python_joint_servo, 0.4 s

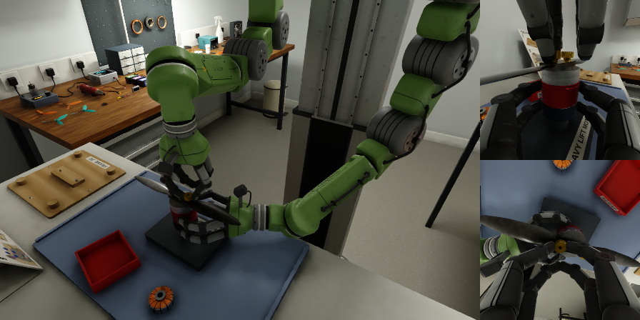R joints -10 -26 90 41 124 141 -157, 452 -137 158, -8 -3 -100, 37 -93 0, 12, tips 18 -13 145, 18 15 145, -18 4 145, -18 -4 145. L joints -27 -16 26 57 133 -45 -27, 466 -147 86, 51 -86 0, -86 -51 0, 49, tips 18 32 146, 18 -33 146, -18 -34 146, -18 33 146. Torso joints 824. Base. Camera 784 212 549, -69 -46 -56, -56 83 0
right.servo_j([-0.175, -0.459, 1.566, 0.723, 2.164, 2.463, -2.734])
right.gripper.move(0.012)
right.move_thumb(0.018, -0.013, 0.145)
right.move_index(0.018, 0.015, 0.145)
right.move_middle(-0.018, 0.004, 0.145)
right.move_ring(-0.018, -0.004, 0.145)
left.servo_j([-0.468, -0.281, 0.459, 0.994, 2.323, -0.784, -0.465])
left.gripper.move(0.049)
left.move_thumb(0.018, 0.032, 0.146)
left.move_index(0.018, -0.033, 0.146)
left.move_middle(-0.018, -0.034, 0.146)
left.move_ring(-0.018, 0.033, 0.146)
torso.move(0.824)
base.move(0.000, 0.000, 0.000)

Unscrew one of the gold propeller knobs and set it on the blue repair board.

right.servo_j([-0.172, -0.450, 1.552, 0.742, 2.155, 2.492, -2.634])
right.gripper.move(0.000)
right.move_thumb(0.018, -0.014, 0.145)
right.move_index(0.018, 0.015, 0.146)
right.move_middle(-0.018, 0.005, 0.146)
right.move_ring(-0.018, -0.004, 0.146)
left.servo_j([-0.466, -0.280, 0.457, 0.992, 2.330, -0.792, -0.466])
left.gripper.move(0.034)
left.move_thumb(0.018, -0.001, 0.133)
left.move_index(0.018, 0.014, 0.124)
left.move_middle(-0.018, 0.014, 0.124)
left.move_ring(-0.018, -0.014, 0.125)
